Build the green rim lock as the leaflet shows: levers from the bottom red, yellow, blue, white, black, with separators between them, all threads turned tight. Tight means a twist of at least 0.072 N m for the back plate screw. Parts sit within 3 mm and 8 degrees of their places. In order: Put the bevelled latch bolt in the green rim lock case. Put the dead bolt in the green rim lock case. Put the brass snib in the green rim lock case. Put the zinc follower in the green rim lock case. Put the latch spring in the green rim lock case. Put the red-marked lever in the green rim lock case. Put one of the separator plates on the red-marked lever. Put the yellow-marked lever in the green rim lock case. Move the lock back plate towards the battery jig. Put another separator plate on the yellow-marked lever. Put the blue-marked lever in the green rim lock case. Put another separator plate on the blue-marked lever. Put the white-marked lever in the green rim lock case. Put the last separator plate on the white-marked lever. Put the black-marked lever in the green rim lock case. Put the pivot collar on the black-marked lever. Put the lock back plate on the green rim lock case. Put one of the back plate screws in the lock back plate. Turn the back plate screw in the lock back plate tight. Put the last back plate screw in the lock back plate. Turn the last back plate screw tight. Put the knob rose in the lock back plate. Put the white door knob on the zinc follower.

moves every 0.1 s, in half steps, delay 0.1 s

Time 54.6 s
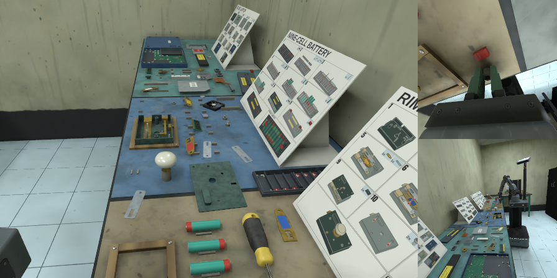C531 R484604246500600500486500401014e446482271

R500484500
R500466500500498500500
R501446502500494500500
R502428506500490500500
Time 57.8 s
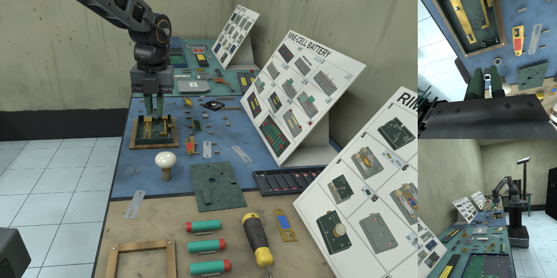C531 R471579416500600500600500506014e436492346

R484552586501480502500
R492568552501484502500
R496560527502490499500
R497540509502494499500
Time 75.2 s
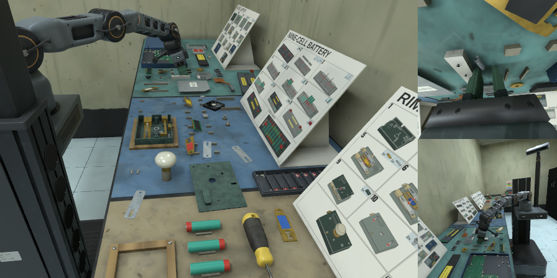C531 R476604571533594508476500597020e420542494

hold
R500502500
R498496501
R493496500
R487496499
R486498497
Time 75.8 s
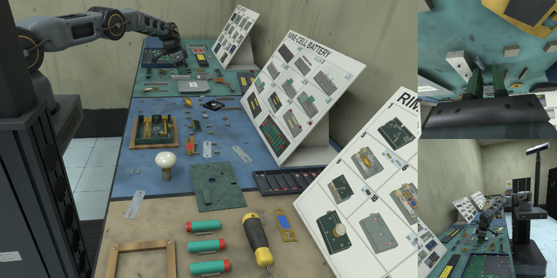C531 R475604571533594508476500597020e420540494

R485500496
R485498496
R486498497
R490500500
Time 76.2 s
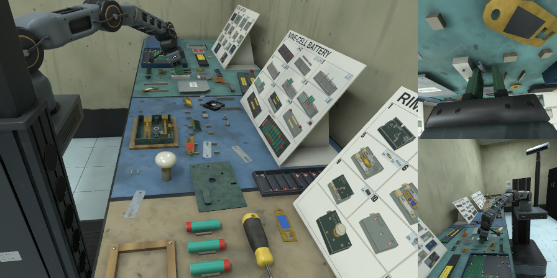C531 R472604570533594508476500597020e419534494

hold
R500500500
hold
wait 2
R497500499500500500479
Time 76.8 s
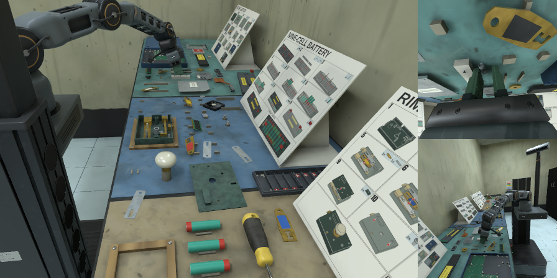C531 R471604570533594508476500597020e418533494

hold
R498500501
R498500501
hold
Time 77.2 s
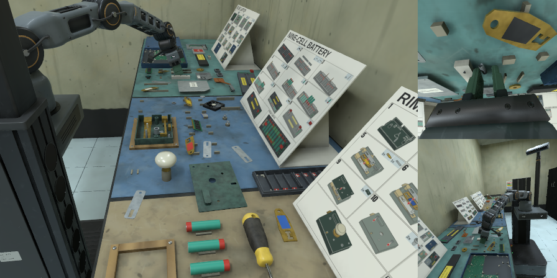C531 R471604570533594508476500597015e418533494

hold
hold
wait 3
R500486500
R501470497500502500500
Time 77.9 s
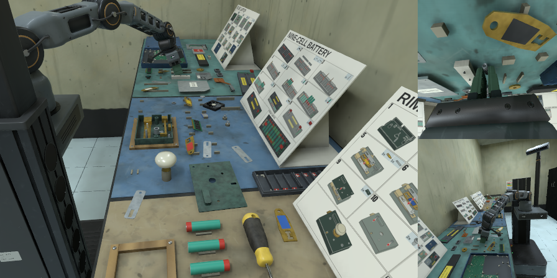C531 R471604570533594508476500597008e418532494

R500458486504512502500
R501456470511524505500
R502468443516538506500
R503482423518550509500
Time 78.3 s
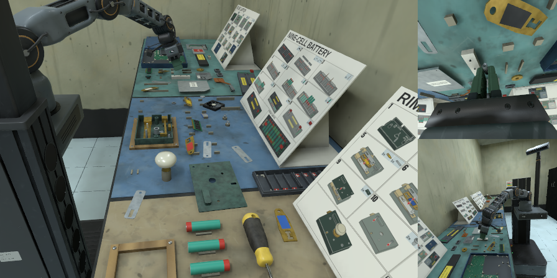C531 R471596567532594509485496599008e418523491

R503492418521556513500
R503498426521556513500
R502500431518556512500
R501500434518556512500
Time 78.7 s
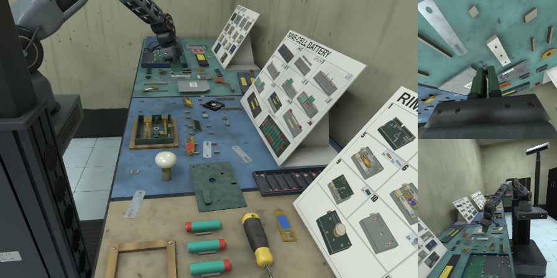C531 R472594550529595512526480594008e418505482

R501500437518556512500
R503500440518556512500
R502500443516556513500
R501500444516556513500
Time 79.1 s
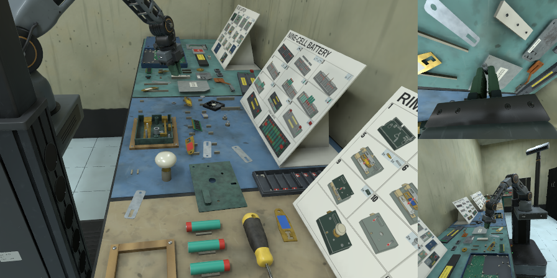C531 R472594536525596514566473570008e419496474

R502500446516556513500
R502500446517556515500
R501500448516556516500
R501498448515558514500
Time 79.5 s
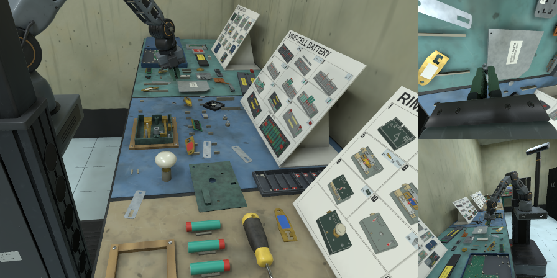C531 R472594524521596516591474532008e419491467

R501498448513558515500
R501500448513556515500
R504500449513556515500
R502500450511556517500
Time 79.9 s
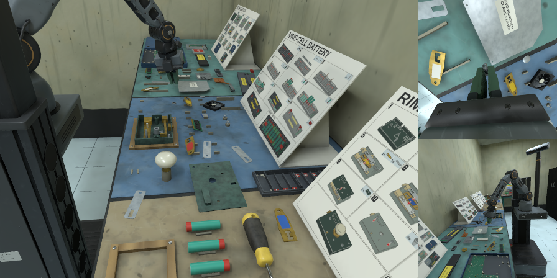C531 R473594512518597518598485486008e420487461

R501500451511556517500
R501500451511556517500
R501500451511556517500
R501500451510556518500
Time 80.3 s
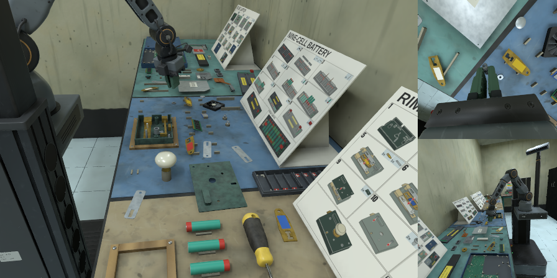C531 R473594501514597521583500445008e420484455

R502500450511558519500
R501500451510556518500
R500500450508558519500
R501500448508558519500
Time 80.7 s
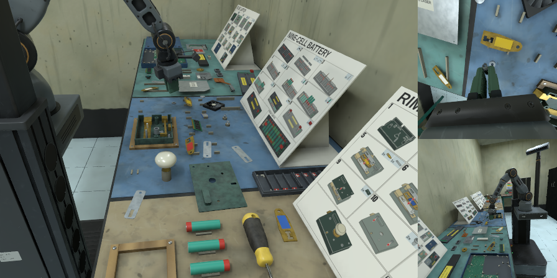C531 R473594490510597523551515415008e421482449

R501500448508556519500
R501500448506556520500
R500500447506556520500
R502500446506556520500
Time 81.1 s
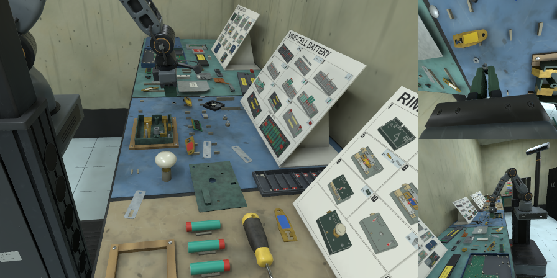C531 R474594478506596526506525403008e422480443

R502500446505556521500
R502500443505556521500
R501500441503556522500
R500500440503556522500
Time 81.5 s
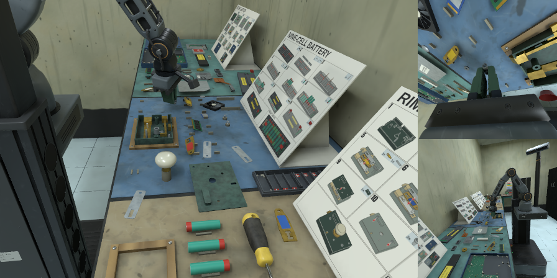C531 R474594466502596528460527412008e422480437

R502500436503556522500
R503500433503554522500
R503500430501556523500
R503500426501556523500
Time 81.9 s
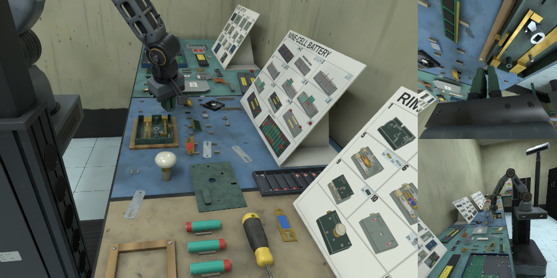C531 R474593451498595531423518439008e424480430

R502500421500552522500
R502502424499546520500
R502502443498532516500
R502502464498518508500
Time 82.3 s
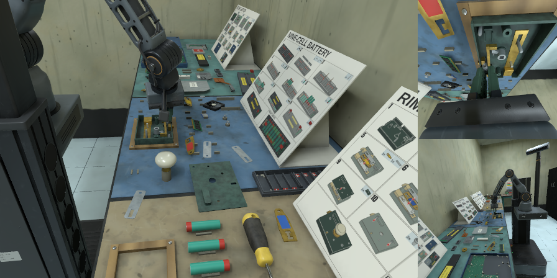C531 R475593435495594533403504475008e425480422

R499502484
hold
R500500500500500500500
hold
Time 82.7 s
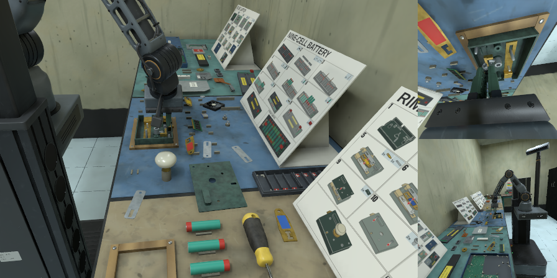C531 R475594430494594533401500483008e426481420

hold
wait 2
R502516499503500501500
R501532497508502502500
R501528497516502502500
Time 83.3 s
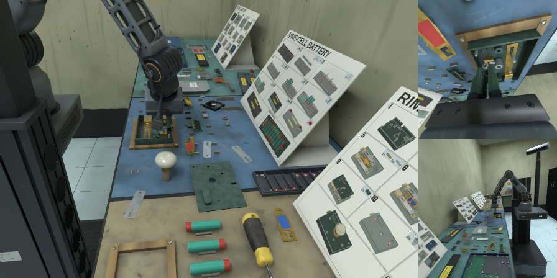C531 R475596429494594535401500483008e427482419

R501516497521500503500
R499510498522500504500
R500506500519500504500
R500502500513500501500
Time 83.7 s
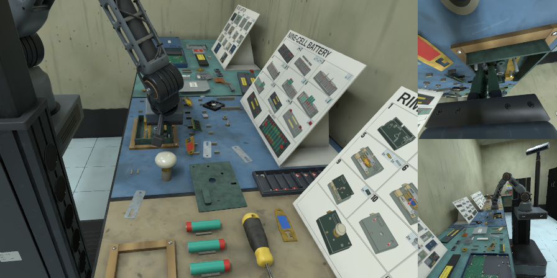C531 R475600429491587549401499484008e432486415

R499502498
R501502497
R501502494
hold
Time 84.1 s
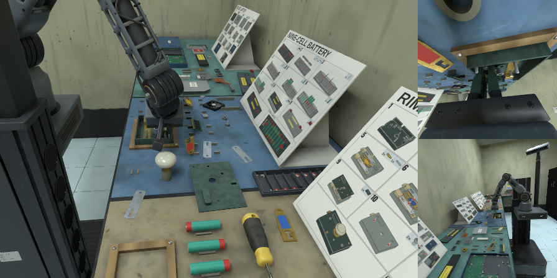C531 R475600429491585552401500484008e434488413

hold
hold
R500500500496500501500
R500502500492500498500
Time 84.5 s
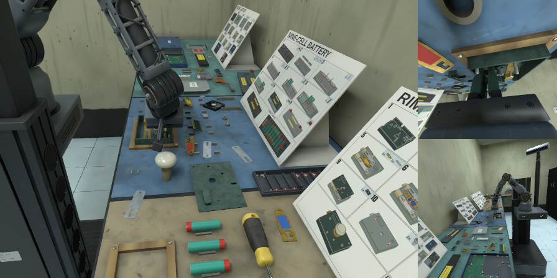C531 R475601428491585551401500484008e434488413

R499504503487500499500
R499506503482500498500
R501506502478500496500
R500508500478500496500
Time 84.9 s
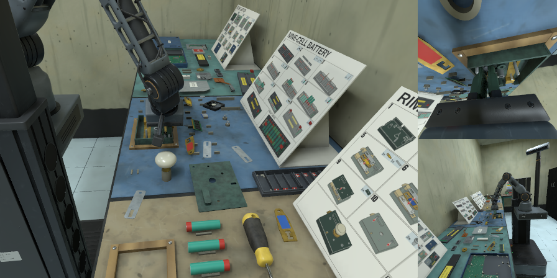C531 R476601428493591541401499484008e433487415

R498508501486500497500
R498508501494500499500
hold
hold
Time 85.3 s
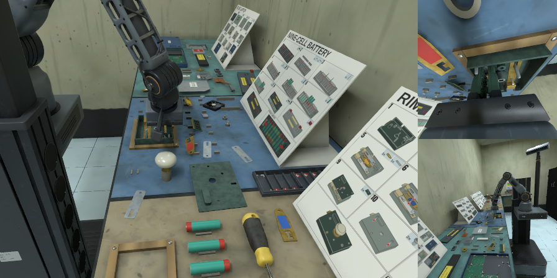C531 R475603428494594533401500484008e432485418

R501500502500500500510
R500500500500500500505
R500500500
hold
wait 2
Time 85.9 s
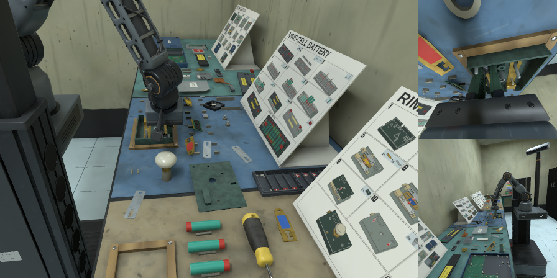C531 R475603429494594533401500484013e432485418

R498498501
R498484501
R501468497
R504456485
R505454472
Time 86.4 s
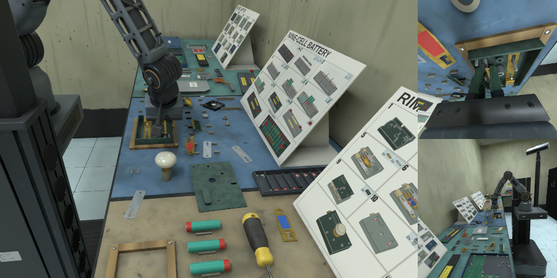C531 R475598428494594533401500484013e429483419

R506472467
R504492471
R502500482
hold
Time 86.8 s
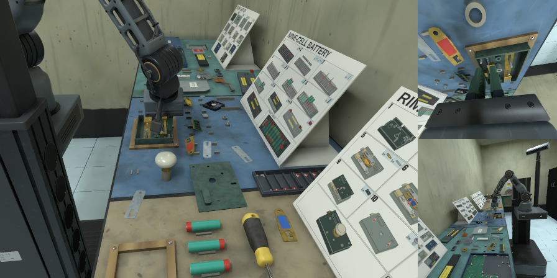C531 R477593421494594533401500484013e426481416

hold
hold
R503500501499494498500
R506500501499484496500
R511502502500470490500
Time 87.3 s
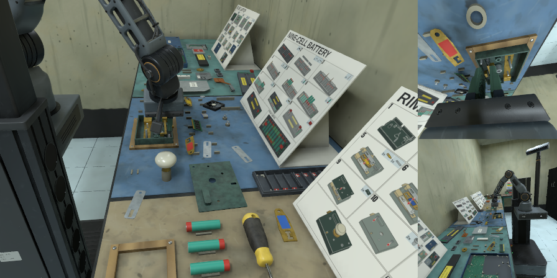C531 R477593421494594532402500482013e426481416

R513502501499458484524
R514500500496448481500
R514500500495442482500
R514502500496442483500
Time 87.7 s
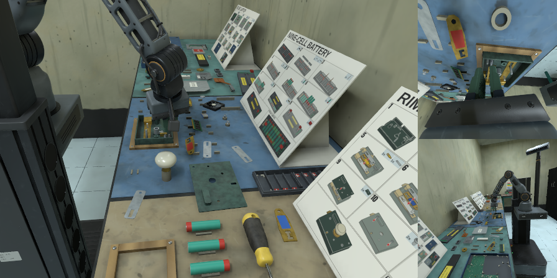C531 R479593421495595530413510453013e427482417

R513500501498442482500
R511500502496440483500
R512500499496440483500
R512502499496440483500
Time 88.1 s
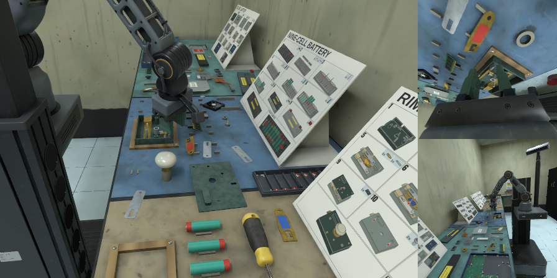C531 R482593422495597524445518419037e428483418

R510502500494438485500
R510500500495440486500
R510500500497440488500
R510500500495438489500
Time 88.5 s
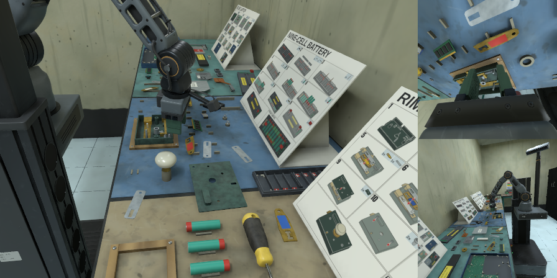C531 R485593421497598519490519402037e429483419

R512500499495440489500
R512500499495440489500
R510502500495440489500
R510500500496440491500
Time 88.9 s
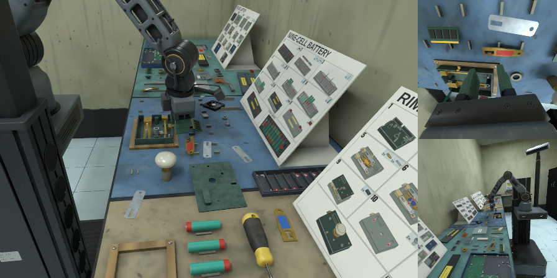C531 R487594421497599514537514408037e430484420

R510500500494438492500
R512500499493438493500
R512500499494440495500
R512502499494438495500
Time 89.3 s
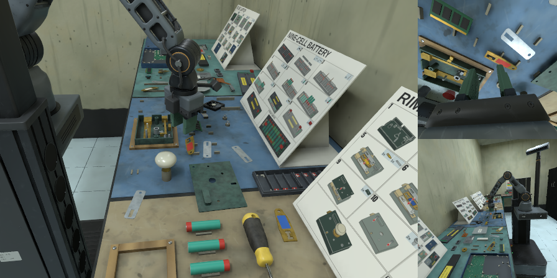C531 R490594421498600509576507436037e431484421

R513502501494438495500
R514500503495438496500
R514500500495440496500
R514500500495450496500
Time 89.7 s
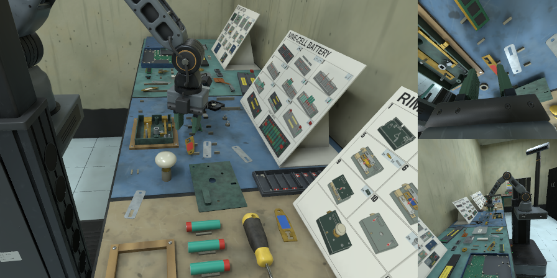C531 R492594422499600504598502478037e432486423

R513500501496458498500
R508500502497474499500
R503500501497488499500
hold
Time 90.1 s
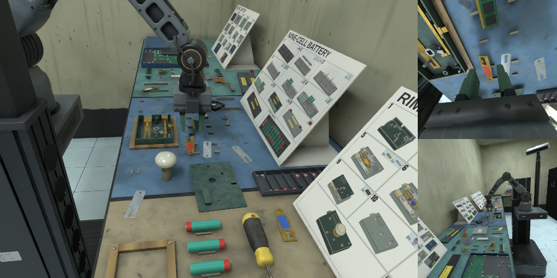C531 R495594422500600500600500509037e434487423

R500500500
hold
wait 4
R498504501505498504463
R498508501510496508500
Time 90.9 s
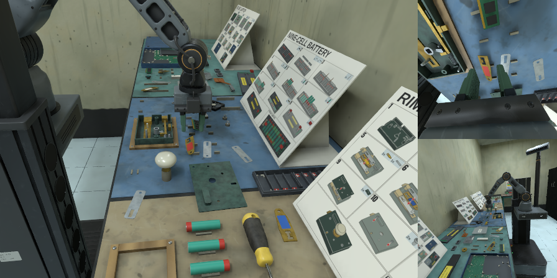C531 R495594422500600500599500511037e434487424

R498510501511496509500
R497510502510498508500
R497508502508498509500
R497508502508496509500
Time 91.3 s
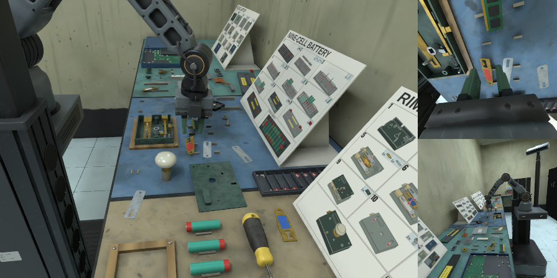C531 R495596422494600507599505514027e436489422

R497510502510496508500
R497510502510496508500
R497510502511496509500
R498510501510498508500
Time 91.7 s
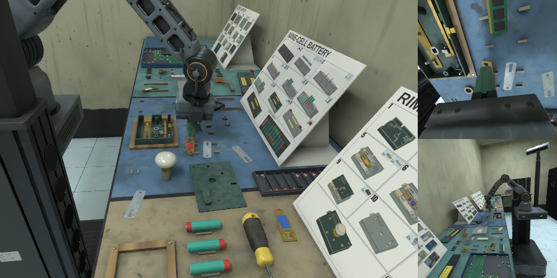C531 R494598423487598514598511517000e439492420

R497512499
R499516498501498502500
R500518500
R500518500
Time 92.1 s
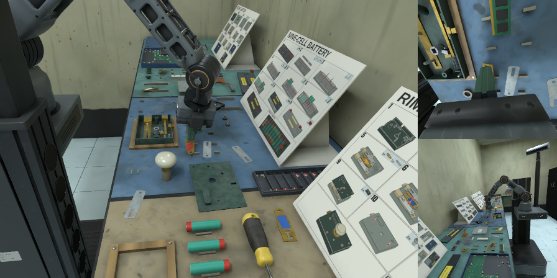C531 R494601423483597518597513519000e441494419

R498512501
hold
hold
R507504503
R512504504
